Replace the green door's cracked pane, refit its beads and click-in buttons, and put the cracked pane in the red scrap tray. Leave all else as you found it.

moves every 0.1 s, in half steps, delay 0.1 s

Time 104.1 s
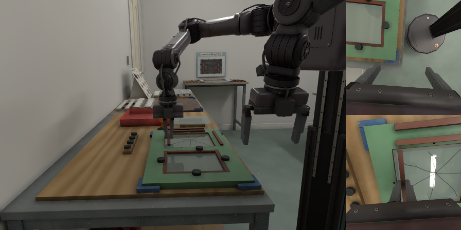C513 R495572463500600500600500502010e522468523 L558549383500598520600500502110e610444328

R463494500
R468504500e489500474
R474512500e491500475
R487514501
R499512502
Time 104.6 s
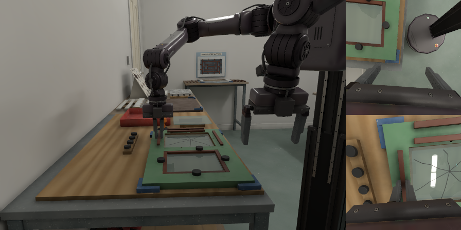C513 R486572462500600500600500502010e520468519 L558549383500598520600500502110e610444328

R504506502
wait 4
R503498499
hold
R503498499
R503498499
hold
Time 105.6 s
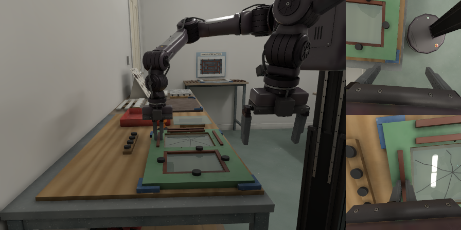C513 R486574462500600500600500502010e520468518 L558549383500598520600500502110e610444328

hold
R503498499500500500510
hold
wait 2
R504496502
R502486501
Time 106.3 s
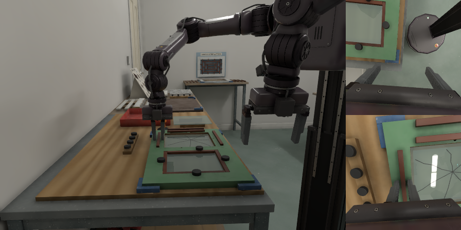C513 R486574462500600500600500502020e520468518 L558549383500598520600500502110e610444328

R502472501500498500500
R503462508502494501500
R503460519504486502535
R503464534506472500500
R507474551508456501500
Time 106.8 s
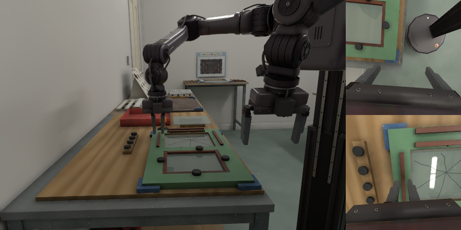C513 R486567464500600501600500507020e521465521 L558549383500598520600500502110e610444328

R506484568510444502500
R505488576511436505500
R505490580512430507500e525484545
R505492580512428507500
R504492578510430508500
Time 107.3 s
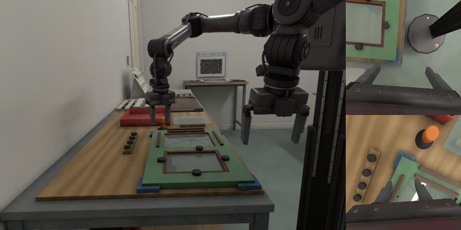C513 R486562482493599509582500557055e527461532 L558549383500598520600500502110e610444328

R504492578509430510500
R503490577505430513500
R503490575505430513500
R505490567505438513500
R504492554502448510500
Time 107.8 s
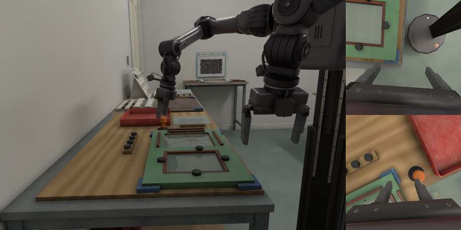C513 R487560504477597506529500596055e545463553 L558549383500598520600500502110e610444328

R502494536501462507500
R502496520500476504500
R503496508501488503500
R502498501
hold
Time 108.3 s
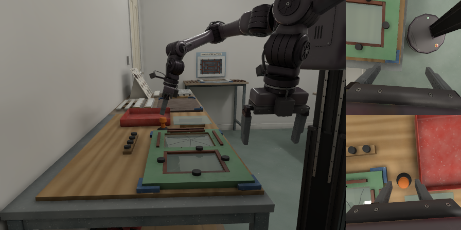C513 R487559513471596499499500600055e558467562 L558549383500598520600500502110e610444328

hold
R504506500
R504516500
R503526499
R501532498
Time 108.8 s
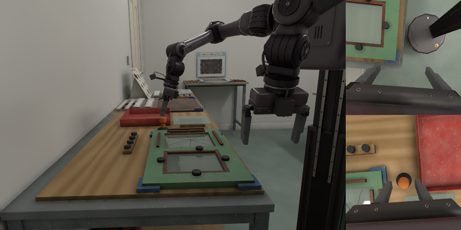C513 R487561513471596500498500600055e558467561 L558549383500598520600500502110e609444328

R503532499
R504526500
R504520500
R502514501
hold
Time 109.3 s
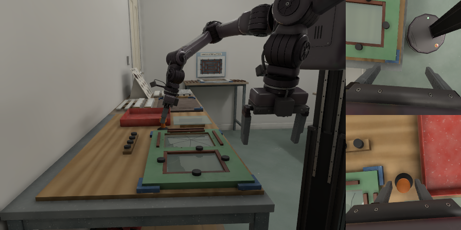C513 R487569513471596500498500600055e554466560 L558549383500598520600500502110e609444328

R503500499
R503498497500500500460
R503498497500500500460
R503496499500500500460
hold
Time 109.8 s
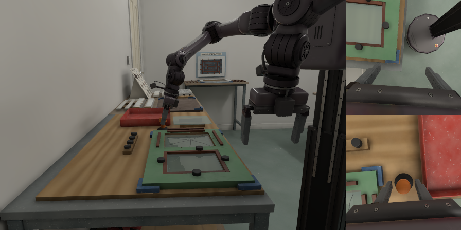C513 R487571513471596500498500600055e554466559 L558549383500598520600500502110e609444328

R503496499500500500460
R503498499500500500468
R503496499
R503486499
R503474499
